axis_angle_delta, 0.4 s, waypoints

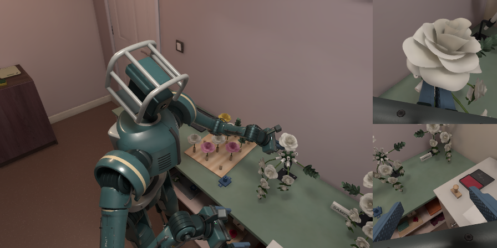R 439 -176 412, 63 58 -51, 68 -73 0, 110. L 532 363 339, 68 50 -53, 34 -86 -39, 4. Base. Camera 451 -627 1147, -31 73 -61, 92 40 2

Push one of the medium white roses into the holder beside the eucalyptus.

right position: 0.0 0.0 0.0; rotation: 0.66 -0.04 0.75 0.1
left position: 7.1 -0.9 1.6; rotation: 0.46 0.89 -0.05 13.3; gripper: 0.0
base: 0.0 0.0 0.0
